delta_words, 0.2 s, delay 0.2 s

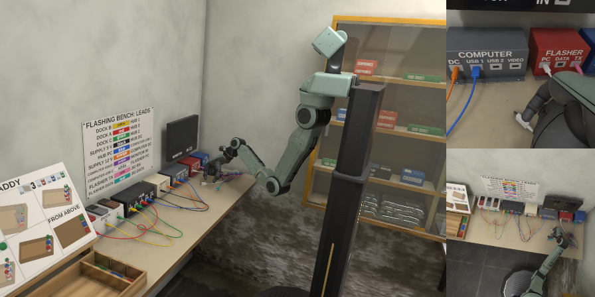R -19 764 1739, -23 88 -41, -61 20 77, 40, tips 20 15 144, 20 96 142, 8 52 89, -13 49 80. Base. Camera 817, 2 31 95, 100 -7 0

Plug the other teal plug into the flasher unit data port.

R right 8 down 2 away 31 tipaway 6 cw 13 tipleft 7 close 21t502515485i503484489m500500500r500499500 B500500500
